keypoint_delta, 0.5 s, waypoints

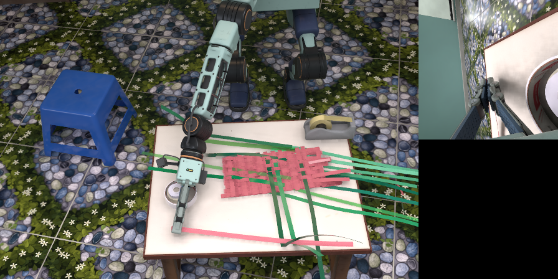R -172 1280 822, -23 49 -84, -16 84 52, 1. Camera 1312, -5 75 66, 100 7 0

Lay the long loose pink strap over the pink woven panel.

R501376527499503502500496497
